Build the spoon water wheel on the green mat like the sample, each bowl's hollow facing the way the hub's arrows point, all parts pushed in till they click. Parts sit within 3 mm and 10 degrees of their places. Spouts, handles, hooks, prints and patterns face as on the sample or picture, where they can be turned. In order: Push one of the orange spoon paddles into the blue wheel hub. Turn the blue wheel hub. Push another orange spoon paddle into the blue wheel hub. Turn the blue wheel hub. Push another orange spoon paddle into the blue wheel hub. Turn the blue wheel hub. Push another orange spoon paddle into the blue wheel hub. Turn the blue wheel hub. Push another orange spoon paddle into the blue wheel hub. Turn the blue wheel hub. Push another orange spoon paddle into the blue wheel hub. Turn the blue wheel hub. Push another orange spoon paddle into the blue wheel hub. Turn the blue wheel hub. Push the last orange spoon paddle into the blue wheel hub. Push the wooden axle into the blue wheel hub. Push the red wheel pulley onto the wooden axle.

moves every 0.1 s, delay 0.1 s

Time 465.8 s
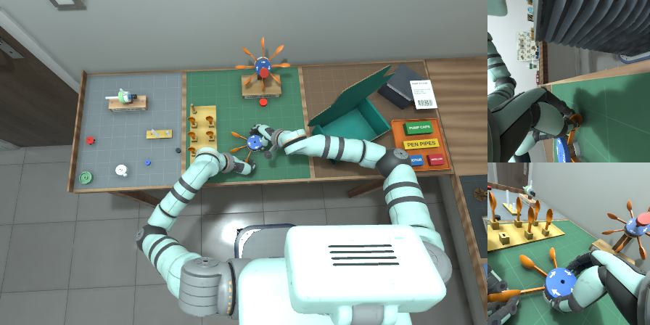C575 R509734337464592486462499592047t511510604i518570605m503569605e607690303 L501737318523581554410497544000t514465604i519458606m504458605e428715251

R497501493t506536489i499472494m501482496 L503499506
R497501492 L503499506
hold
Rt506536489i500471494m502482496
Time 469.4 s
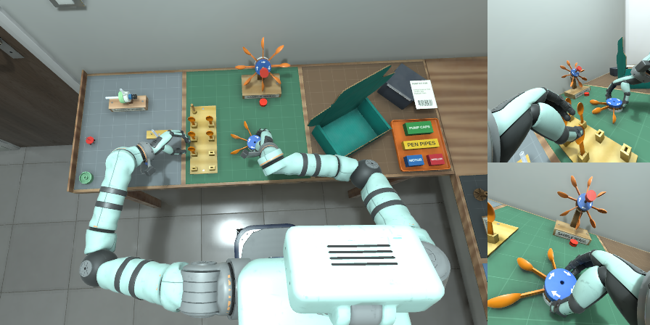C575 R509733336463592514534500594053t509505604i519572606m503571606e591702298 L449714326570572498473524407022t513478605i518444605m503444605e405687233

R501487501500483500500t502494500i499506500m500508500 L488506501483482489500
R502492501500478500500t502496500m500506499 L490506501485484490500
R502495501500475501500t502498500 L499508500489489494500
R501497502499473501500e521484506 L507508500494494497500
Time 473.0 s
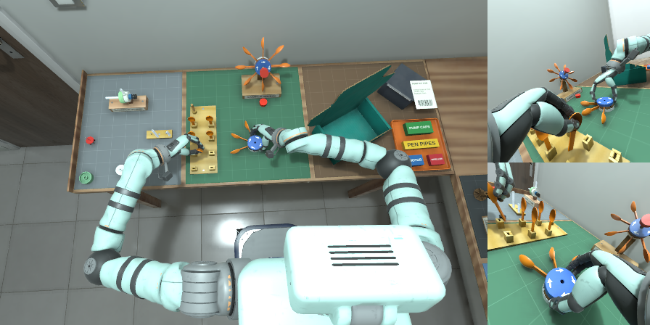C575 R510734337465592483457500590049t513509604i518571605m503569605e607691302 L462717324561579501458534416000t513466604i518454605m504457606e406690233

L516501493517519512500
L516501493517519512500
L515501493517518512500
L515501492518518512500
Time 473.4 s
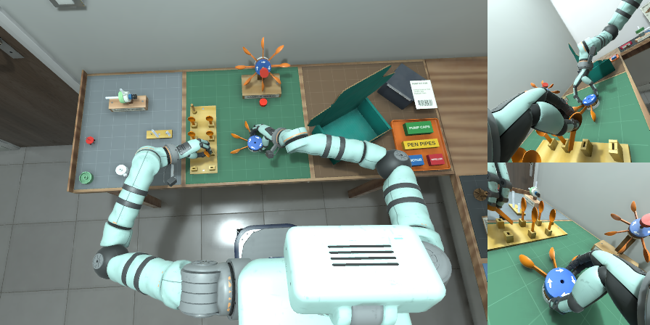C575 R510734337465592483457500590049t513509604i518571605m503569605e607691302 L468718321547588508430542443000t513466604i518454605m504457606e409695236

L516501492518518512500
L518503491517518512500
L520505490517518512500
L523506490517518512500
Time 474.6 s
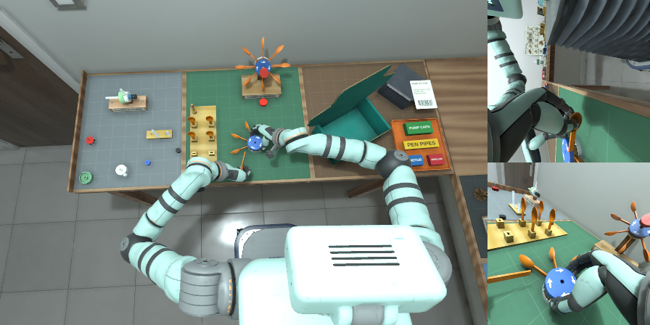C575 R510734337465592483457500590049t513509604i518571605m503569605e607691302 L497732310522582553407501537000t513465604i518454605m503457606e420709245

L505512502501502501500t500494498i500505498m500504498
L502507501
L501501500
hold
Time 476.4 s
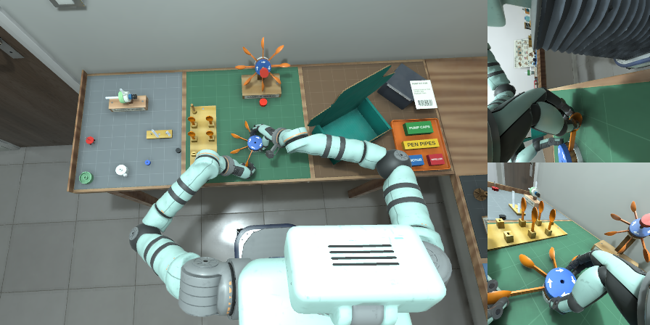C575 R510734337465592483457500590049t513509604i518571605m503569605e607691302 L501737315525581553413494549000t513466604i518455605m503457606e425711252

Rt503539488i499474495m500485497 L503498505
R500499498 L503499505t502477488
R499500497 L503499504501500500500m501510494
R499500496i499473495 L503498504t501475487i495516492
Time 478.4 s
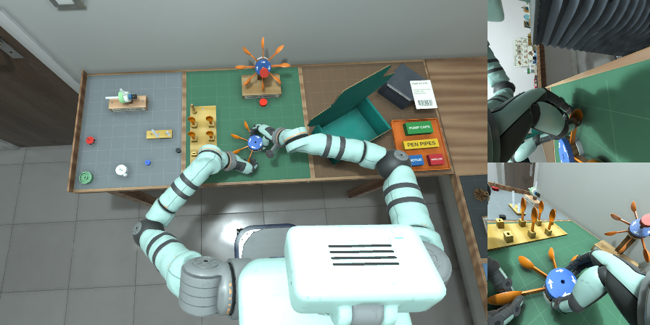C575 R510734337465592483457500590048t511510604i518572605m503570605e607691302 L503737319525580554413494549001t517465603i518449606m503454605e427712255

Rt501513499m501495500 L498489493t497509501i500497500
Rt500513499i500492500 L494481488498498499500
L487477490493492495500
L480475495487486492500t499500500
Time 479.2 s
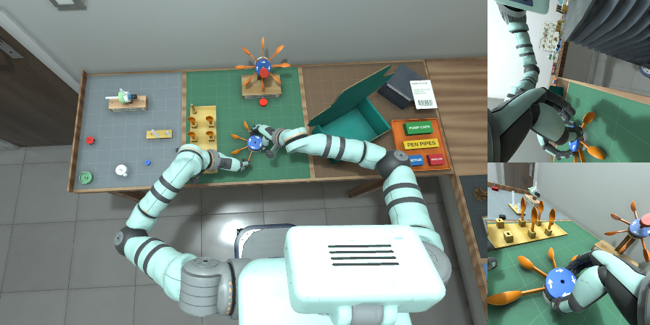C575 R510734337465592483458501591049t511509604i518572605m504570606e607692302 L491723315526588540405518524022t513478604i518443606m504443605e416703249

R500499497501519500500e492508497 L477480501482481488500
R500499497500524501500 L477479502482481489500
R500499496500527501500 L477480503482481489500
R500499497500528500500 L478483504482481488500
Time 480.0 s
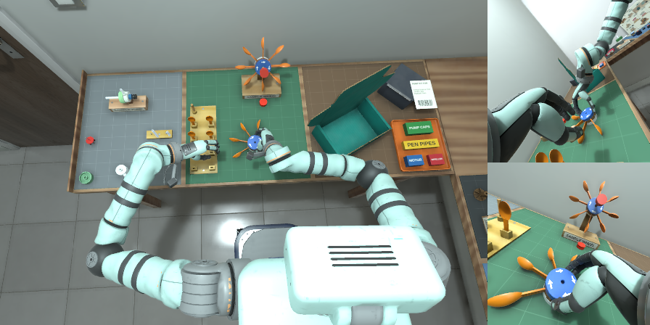C575 R509734336462592509524500597049t510509604i518572605m504570606e594703297 L472708318546588507425543450022t513478604i518443606m504443605e407689238

R500499498501508499500t500503500i500498500m500499500 L488505519483480489500
R501499499501503500500t500499500i500501500m500501500 L489507520482481489500
Rt500499500i500501500m500501500 L490508520482481488500
R501497499500499500500t500498500i500502500m500502500 L490508520482480489500
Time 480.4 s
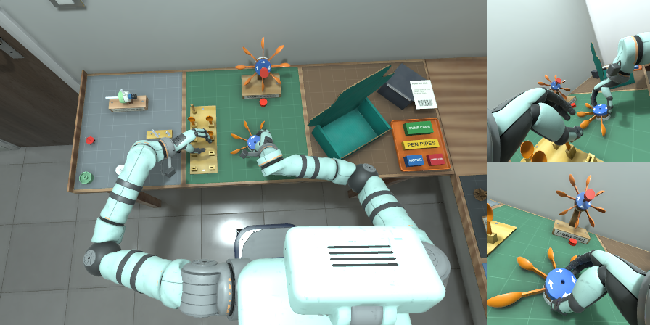C575 R509734336464592515537500593051t510508604i518572605m504571606e590705295 L466710326561580499452535420022t513478604i518443606m504443605e406688240

R501491499500495500500t500498500i500503500m500503500 L490508520482480489500
R501485500500490500500t501493500i500506500m500506500 L490508519483481489500
R501487501500483500500t502493500i500506500m500506500 L490508518483482489500
R501491501500477500500i500503500 L492507517484483490500
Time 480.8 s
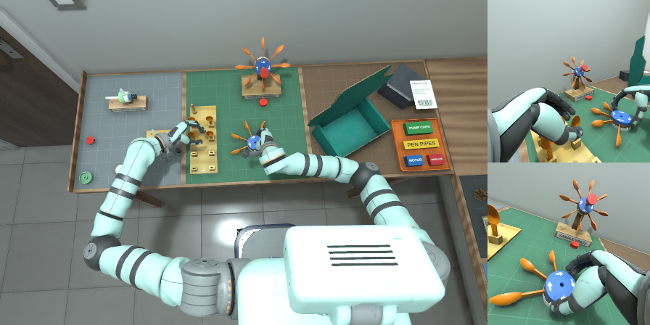C575 R509731336463592512530500596057t510505604i518576606m504574606e592703297 L461714336575566499484516402022t513478604i518443606m504443605e406686243

R502495501500474500500t502498500e525482510 L501508512489488494500
R501497502500473501500e523483509 L508508506494493497500
R501498502500474501500 L507505502
R501498501500475500500 L503500499500499500500
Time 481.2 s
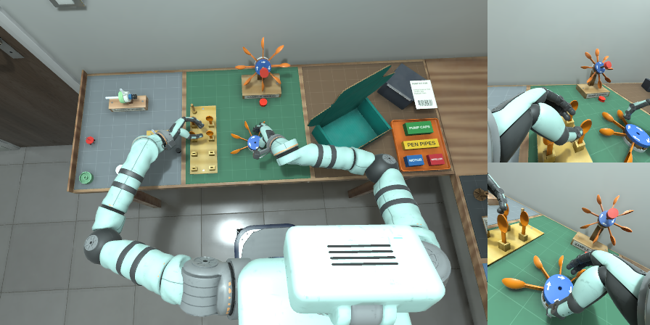C575 R509729336461592497492500600066t512500605i518579606m504578606e602696301 L461719342582557502504498400022t513478604i518443606m504443605e407685247

R501498501500481500500
R501498501500487501500
R501498500500493501500
hold
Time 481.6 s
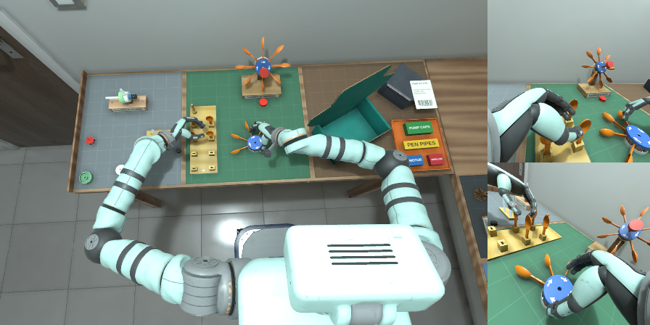C575 R509729337464592486463500593066t512500605i518579606m504578606e607692303 L461719342582557503505498400022t513478604i518443606m504443605e407685247

hold
R501504499499498500500 L507503499
R502509499499496500500t501503500i500498500m500498500 L513507500500500501500t500498500i500504500m500503500
R503510499500497500500t501505500i500496500m500496500 L515508500t500496500i500506500m500505500
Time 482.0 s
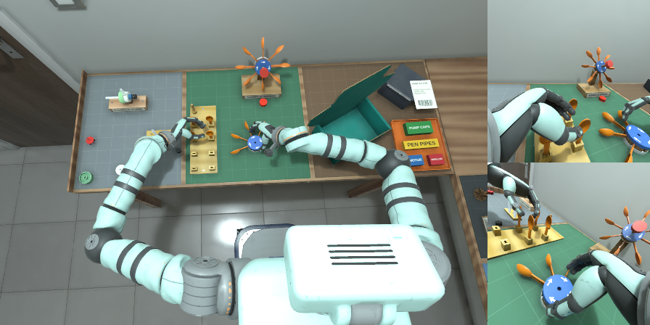C575 R509730337464592484460500592066t512500605i518579606m504578606e607692303 L463720342582557502505498400022t513478604i518443606m504443605e407686247

R502509499 L514507499i500506500
R501505498500499500500t500505500i500496500m500495500 L508503499t500496501i500506500m500505500
Rt500505500i500496500m500495500 Li500506500m500505500
Ri500496500m500495500 L501498499t500496500i500506500m500505500
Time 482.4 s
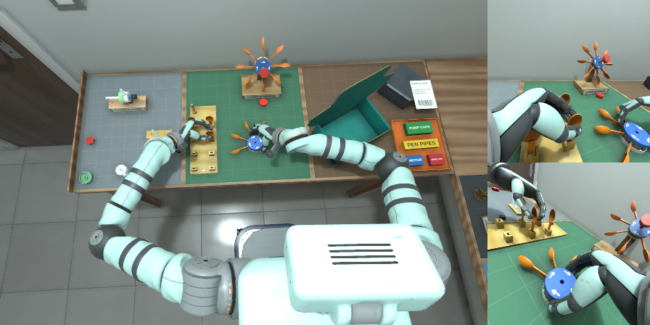C575 R510734337465592483457500590057t513505605i518575606m504574606e607693302 L468723342582558502505498400013t513474604i518449606m504448605e408687249

Rt500504500i500496500m500495500 Lt500494500i500507500m500505500
Rt500499500i500501500m500495500 Lt500494500m500505500
Rt500503500i500499500m500499499 Lt500495500m500505500
Rt500508500i500496500m500499499 Lt500498499m500501499
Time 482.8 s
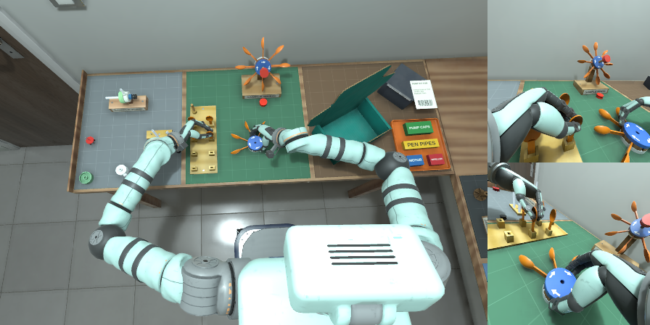C575 R510734337465592483457500590051t513507605i518572605m504570606e607693302 L468723342582558502505498400002t513469605i518456606m504454605e408687249

Rt500513499i499493500m500498499 L501497499t500495498i499505498m500501499
Rm500497499 L501490499t501491496i499508497m500501498
Ri499492499m500495499 L501482498501500501500t501488496i499509497m500503499
L504478496505504503500t501489496
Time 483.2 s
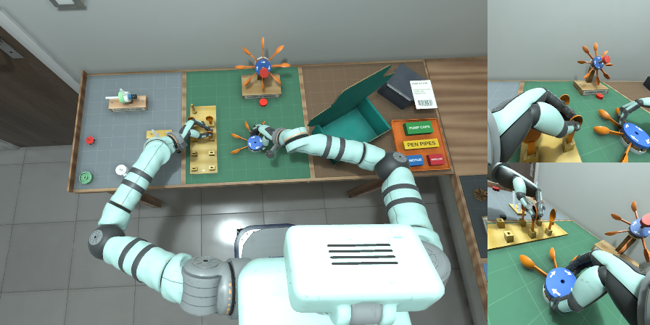C575 R510734337465592483457500590049t513509605i518572606m504570605e607693302 L468722342582558503505498400000t513468604i518457606m504456605e408686249

L507479493509509506500m500503499
Ri500493500 L511487489513514509500
L513495487516517511500
L515499486518519511500
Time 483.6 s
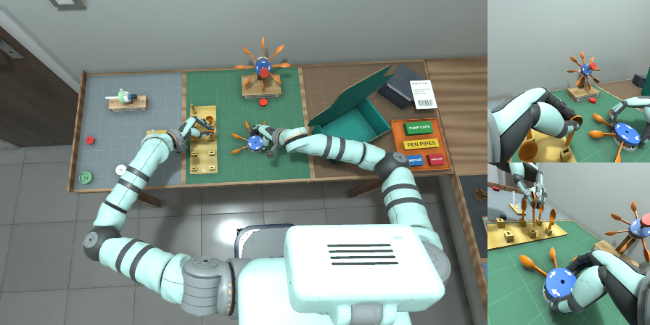C575 R510734337465592483457500590049t513508604i517571605m503570605e607693302 L470715339576565501492511401000t512467604i519458606m503456605e407684248

L515499486518519511500
L515499486517519512500
L514499485518519512500
L514499485518519512500
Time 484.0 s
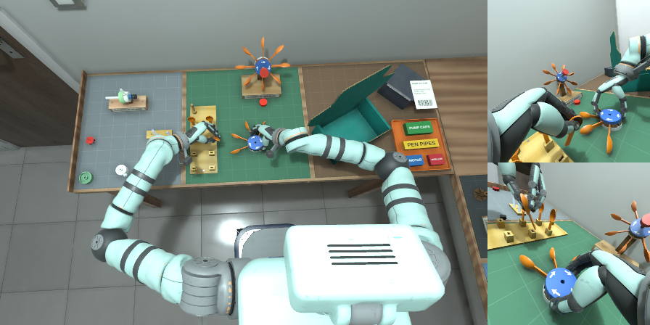C575 R510734337465592483457500590049t513508604i518571605m503570605e607693302 L476715334563578500460532414000t512467604i519458606m503456605e409690247

L515500485517518512500
L515501485517518511500
L514503485518519511500
L514504485518519512500
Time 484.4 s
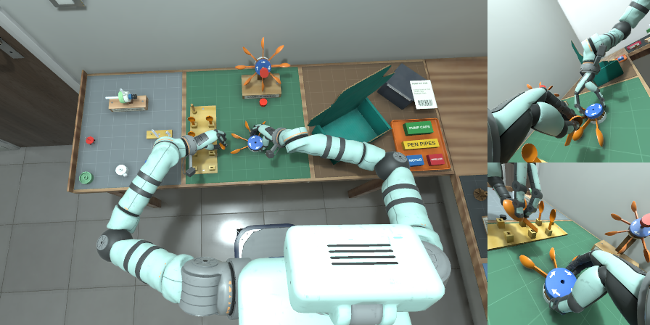C575 R510734337465592483457500590049t513508604i518571605m503570605e607693302 L481717327548587507432542440000t512467604i519458606m503456605e411694247

L515506484517519512500
L514508484517519512500
L514509485518518512500t503490497m500503498
L514510485518518512500
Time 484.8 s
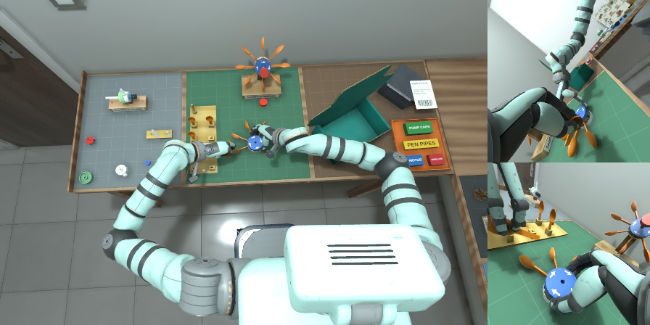C575 R510734337465592483457500590049t513508604i518571605m503570605e607693302 L487720321535592520412539475000t512467604i519458606m503456605e413698248

L514511484517519512500
L514511484517519512500
L514510484517518512500
L513510484517518512500
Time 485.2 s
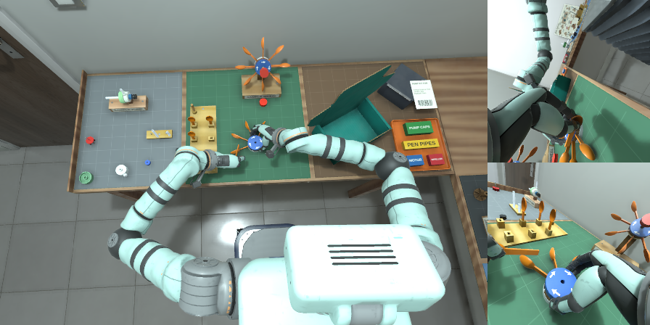C575 R510734337465592483457500590049t513508604i518571605m503570605e607693302 L493726315526589536403524511000t513468604i519458606m503457604e415701248

L513511485516518511500
L511513490513514509500
L509514495509510506500
L507514500505505503500
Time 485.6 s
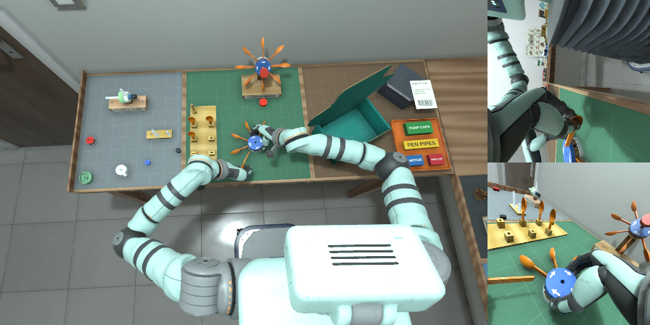C575 R510734337465592483457500590049t513508604i518571605m503570605e607693302 L498731310523583551408501539000t513468604i519458606m503457604e417704248

L504512503
L502506502500500501500
hold
L501499499500500500500
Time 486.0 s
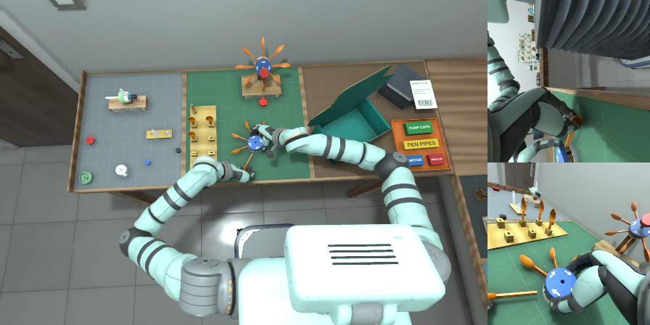C575 R510734337465592483457500590049t513508604i518571605m503570605e607693302 L500737311523581554410497543000t513468604i519458606m503457604e419707249

hold
hold
L502499500499494498500
L503500502497490496500
L504499504498493497500
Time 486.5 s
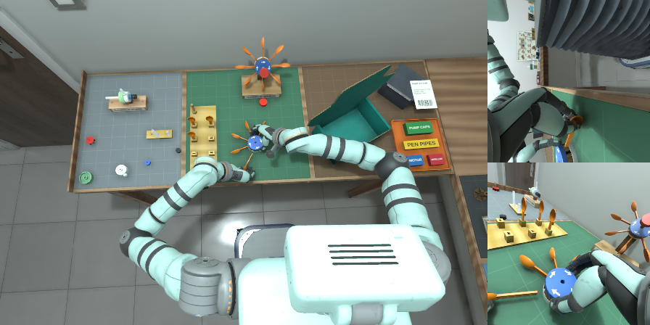C575 R510734337465592483457500590049t513508604i518571605m503570605e607693302 L500737312522581554408498540000t513468604i519458606m503457604e420708248

L504498506
L503499506
L503499504
L502498501
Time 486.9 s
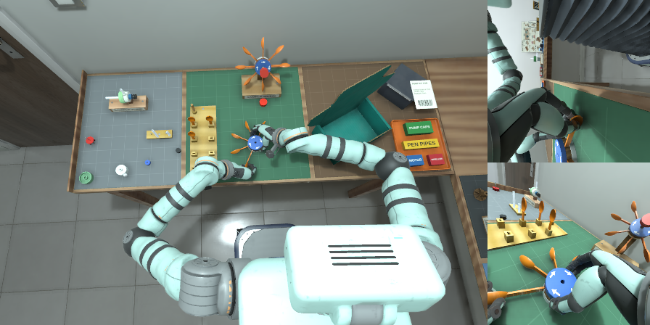C575 R510734337465592483457500590049t513508604i518571605m503570605e607693302 L501737314521582554406502534000t513468604i519458606m503457604e421709249

L501498500
hold
hold
Rt500515498i500491499m500495500 L502498501t502486494i498510495m501504498
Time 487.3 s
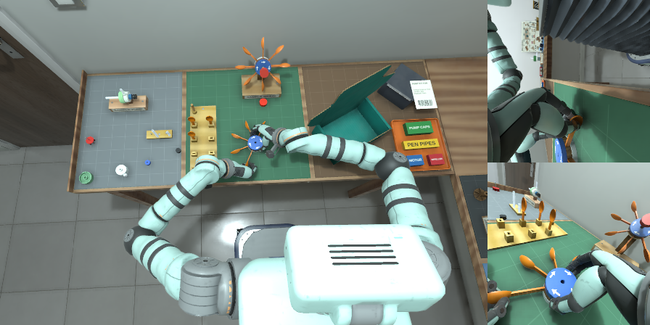C575 R510734337465592483457500590049t513508604i518571605m503570605e607693302 L501737315521582554406502534000t513468604i519458606m503457604e422709250

Rt501527495i500483498m500491499 L503498504t504475488i497518491m501507496
Rt503538489i499475495m500487498 L503498506t505467480i496524486m501511494
L504498505i497525485
R500499498t504539488i499473495m501485497 L503499504i497525485
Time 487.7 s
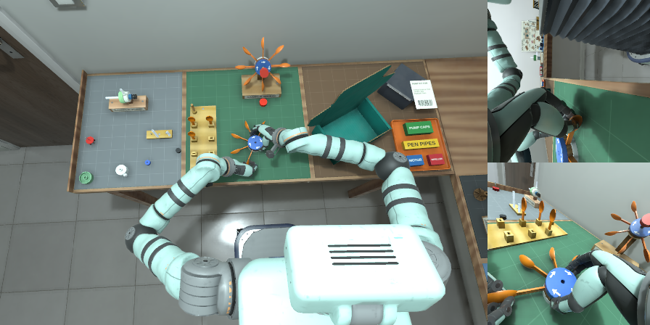C575 R510734337465592483457500590048t512510604i518571605m503569605e607693302 L502737317521582554406502534000t513465604i518458606m504457604e422709251

R500499497 L503499504t506470482m501511493
R499500495 L503498504
R498501494 L503498505
R498501493t506536489i499472494m501482496 L503498506
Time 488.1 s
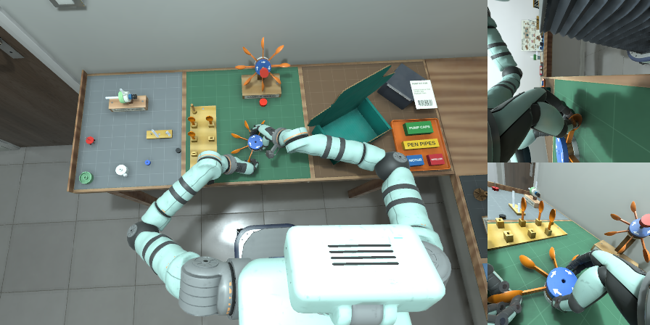C575 R510734337465592483457500590047t510512604i518572605m503571606e607694302 L503737318521582554406502534000t513465603i518457606m502457604e423710253

R498502493 L502498506
R498502493 Lt503470481i497525485m502509495
Rt507535488m501481495 L502498505
hold
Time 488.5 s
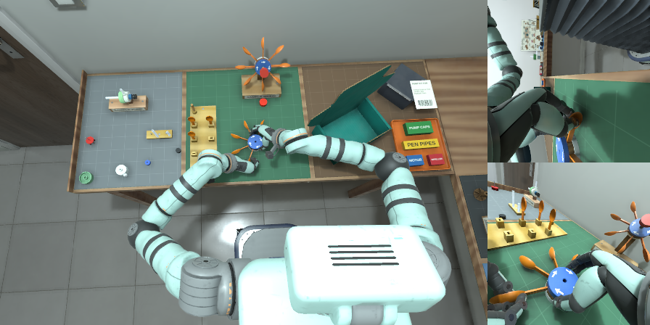C575 R510734336465592484458500591047t509513604i519573605m503573606e607694301 L503737319521582553406502534000t515464603i518456606m502458604e424709254

hold
R499500497t507532490i498472495m501482496 L501498501t502477488i497520490m502507496
R501498500t506524494i499477497m501484497 L500498498t500492497i499507497m501502499
R501498500t505520496i499480498m501486498 L500498498t500501500i500499500m500499500
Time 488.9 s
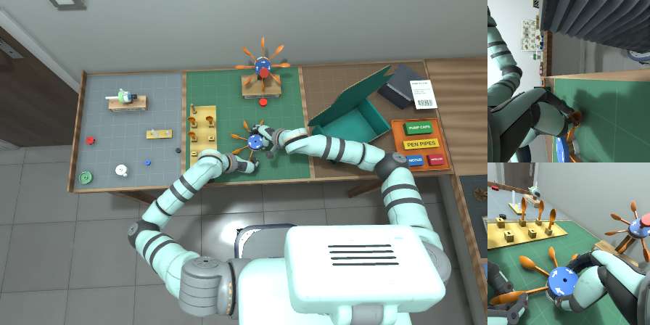C575 R510734336465592483457500590047t509514604i519574605m503573606e607694302 L503737319521582554406501534000t515463602i518456606m501458604e424710254

Rt504518497i499483498m500488498 Lt501501500
Rt503517498i499486499m500491499 L501499498t501501499i500498499m500499499
Rt502516498i499489499m500492499 Lt500501499i500498499m500498499
Rt502515498m500494499 Lt499505500i500493499m499493500
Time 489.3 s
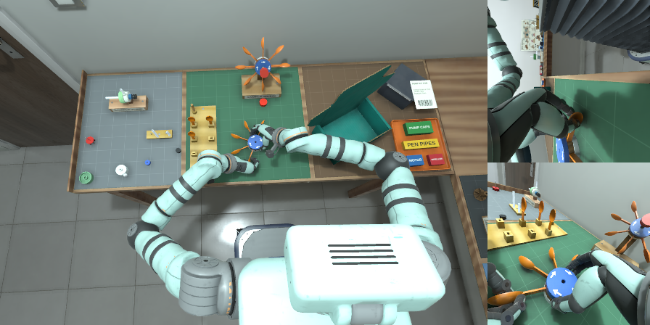C575 R510734337465592483457501590048t510510604i518571605m503570605e607693302 L503737319521582554406502534000t515466603i519454606m501456604e423710253

Rt502515499i499491500 L501497498t498513501i500488499m500489501
Rt501514499i499492500 L499490494t498513502i499491500
L495483490499499499500t498508501i499496500m501494501
R501498499t501513499 L486481491494493496500t499502501m502498501
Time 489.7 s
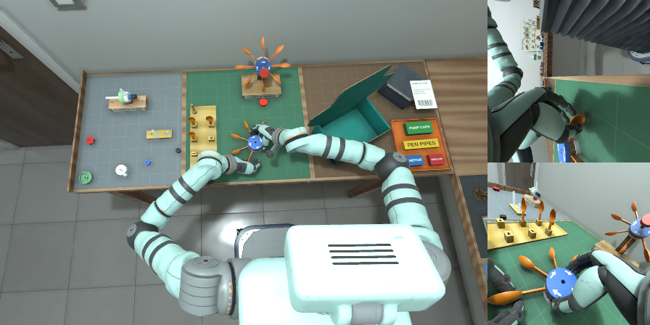C575 R510734337465592483457500590049t511509604i518571605m503570605e607694302 L503735318521582554406502534018t514475604i519444605m501446604e423709253

Rt500513499i500492500m501495500 L479482496488488492500
L475485501485485489500e488490486
R501499499500501500500 L473488504483483488500m501500500
R501499499500506500500 L473489504483483488500
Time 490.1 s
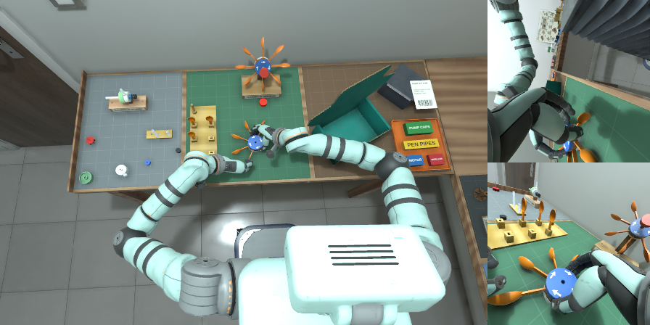C575 R510734337465592483457500590049t510509604i518571606m503570606e607693302 L494728316522587544403516517021t513478605i518444605m503444605e416703248

R501499498500512500500m500495499 L473490504483482488500
R500499497500519500500 L473490504483482488500
R499498497501524500500 L473489504483483488500
R499498497501526500500e483513495 L473490504483483488500
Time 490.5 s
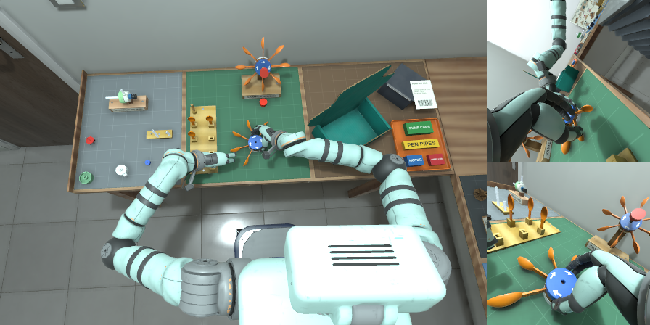C575 R510734336462592489474501596049t509509604i518571606m503570606e605696300 L482724317530592527408535483021t513478605i518444605m503444605e411698241

R500499497500527500500 L473490504483482488500
R500499497500527500500 L473490504483482488500
R500498497501525500500 L473490503483483489500
R500499498501521499500t500512498 L473490503483483489500
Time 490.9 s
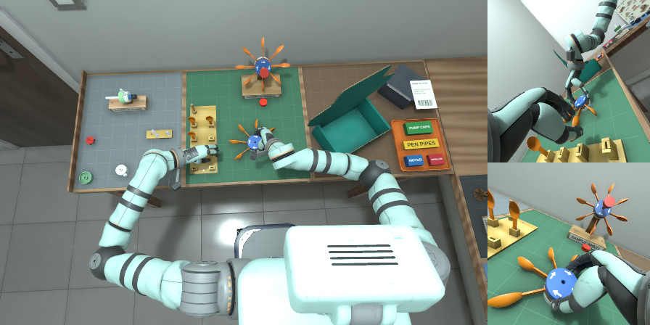C575 R509734336461592504514501599049t509509604i518571606m503570606e597703297 L470720319543590512425543449021t513478605i518444605m503444605e407692235

R500499498500515499500t500509499i500495499m500496499e482506495 L473490504483483488500
R500499498500507500500t500503500i500498500m500499500 L474492506483483488500
Rt501500500i500501500m500501500 L475493508483482488500
R501498499t501499500i500501500m500501500 L478495513483482488500
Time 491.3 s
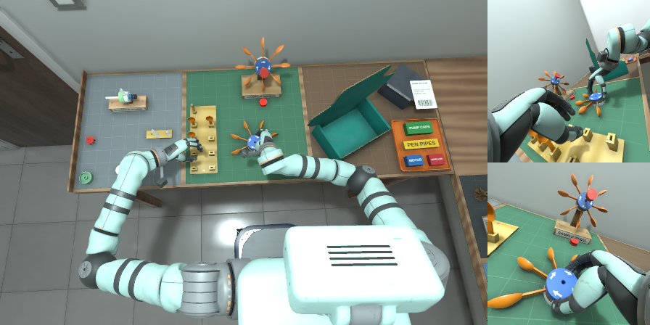C575 R509734336463592513536501593050t509509604i519571605m503570606e590706295 L457716321557582502450537422021t513478605i518444605m503444605e405687232

R501497499t501498500i500502500m500502500 L480497517483483489500
R501491500500496500500t500498500i500503500m500503500 L482499523483483489500
R501485500500490500500t500493500i500506500m500506500 L484502527484482488500
R501487500500483500500t502493500i499506500m500506499 L487503528485483489500
